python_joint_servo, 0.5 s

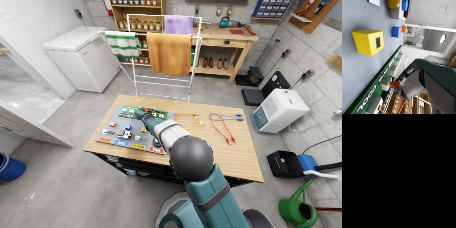R joints -89 50 86 -21 -65, 93 758 63, 55 61 -56, -71 70 6, 0, tips 8 38 122, 16 58 125, 7 45 63. Torso joints 578. Base. Head 58 52. Camera -21 236 683, 33 52 -79, 85 -53 0
arm.servo_j([-1.559, 0.864, 1.500, -0.364, -1.132])
arm.gripper.move(0.000)
arm.move_thumb(0.008, 0.038, 0.122)
arm.move_index(0.016, 0.058, 0.125)
arm.move_middle(0.007, 0.045, 0.063)
torso.move(0.578)
base.move(0.000, 0.000, 0.000)
head.move(1.013, 0.908)

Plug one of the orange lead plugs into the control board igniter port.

arm.servo_j([-1.560, 0.864, 1.492, -0.349, -1.135])
arm.move_thumb(0.012, 0.046, 0.119)
arm.move_index(0.018, 0.048, 0.121)
arm.move_middle(0.007, 0.045, 0.062)
head.move(1.010, 0.907)
